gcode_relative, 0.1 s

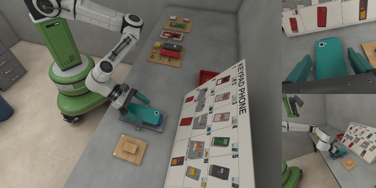R 883 95 52, 68 47 -57, 57 -82 0, 90. Base. Camera 1178 -112 618, -52 35 -78, 59 81 -2

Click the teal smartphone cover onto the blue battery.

G91 G1 X-0.3 Y-0.1 Z5.4
